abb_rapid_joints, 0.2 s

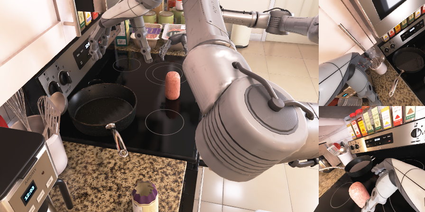R joints 22 69 -14 89 116 -54 11, 634 -419 155, -8 78 -62, 100 9 -1, 104, tips 9 -10 133, 25 112 135, 6 113 135, -11 113 131. L joints 94 55 -59 107 73 -94 71, 676 124 448, 0 0 -100, -100 0 0, 104, tips 9 10 133, 25 -112 135, 7 -113 135, -11 -113 131. Torso joints 832. Camera 467 681 756, 17 -76 -62, -98 -21 0
T_ROB_R: MoveAbsJ [21.7,69.2,-14.3,89.4,116.2,-53.6,11.1], vmax, fine, tool0;
T_ROB_R: g_MoveTo 103.7;
T_ROB_R: Set_thumb [8.8,-10.0,133.1];
T_ROB_R: Set_index [24.9,112.3,134.9];
T_ROB_R: Set_middle [6.5,112.7,135.3];
T_ROB_R: Set_ring [-11.4,113.1,131.3];
T_ROB_L: MoveAbsJ [94.2,54.7,-58.7,107.2,73.4,-93.5,70.8], vmax, fine, tool0;
T_ROB_L: g_MoveTo 103.7;
T_ROB_L: Set_thumb [8.8,9.9,133.1];
T_ROB_L: Set_index [24.9,-112.5,134.8];
T_ROB_L: Set_middle [6.5,-112.5,135.3];
T_ROB_L: Set_ring [-11.4,-113.3,131.3];
Set_torso [832.0];

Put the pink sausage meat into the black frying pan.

T_ROB_R: MoveAbsJ [20.4,62.7,-13.2,84.4,118.9,-54.9,5.9], vmax, fine, tool0;
T_ROB_R: Set_thumb [8.8,-9.9,133.1];
T_ROB_R: Set_index [24.9,112.2,134.9];
T_ROB_R: Set_middle [6.5,112.7,135.4];
T_ROB_R: Set_ring [-11.4,113.0,131.4];
T_ROB_L: MoveAbsJ [94.2,54.8,-58.6,107.3,73.5,-93.6,70.8], vmax, fine, tool0;
